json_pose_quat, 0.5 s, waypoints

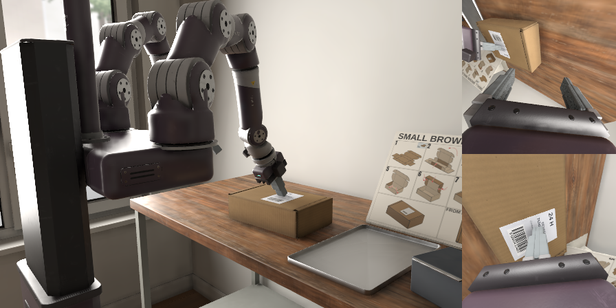R 503 -13 100, 52 4 -85, 85 7 53, 0. L 443 262 188, 38 -51 -77, 18 86 -48, 94. Base. Camera -330 -828 411, 61 78 -16, 78 -62 -3
{"right": {"position": [0.503, -0.013, 0.100], "rotation": [0.188, 0.652, 0.707, 0.198], "gripper": 0.000}, "left": {"position": [0.443, 0.262, 0.188], "rotation": [0.212, 0.034, 0.940, -0.263], "gripper": 0.094}, "base": [0.000, 0.000, 0.000]}

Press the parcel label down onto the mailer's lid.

{"right": {"position": [0.503, -0.013, 0.090], "rotation": [0.189, 0.652, 0.707, 0.199]}, "left": {"position": [0.442, 0.262, 0.189]}}
